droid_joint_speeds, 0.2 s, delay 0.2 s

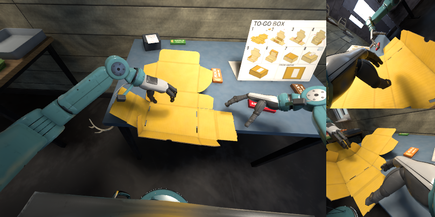R joints 28 46 -10 86 96 -77 -4, 473 -282 877, -35 63 -69, 91 40 -9, 96, tips 16 -12 123, 21 106 124, 4 106 125. L joints 55 28 -48 97 78 -65 -40, 500 29 907, 13 -21 -97, -7 97 -22, 56, tips 15 -11 124, 21 -82 125, 4 -83 125. Torso joints 279. Base. Head 4 54. Camera 152 5 1325, 59 4 -81, 7 -100 0

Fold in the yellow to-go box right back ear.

[0.23, -0.22, -0.14, -0.43, -0.10, 0.09, 0.49, 0.00, 0.000, 0.000, 0.000, 0.000, 0.000, 0.000, 0.000, 0.000, 0.000, -0.02, -0.08, -0.23, -0.09, -0.30, 0.06, -0.30, 0.42, 0.000, 0.000, 0.000, 0.000, 0.000, 0.000, 0.000, 0.000, 0.000, 0.000, 0.000, 0.000, 0.00, 0.00, 0.00]
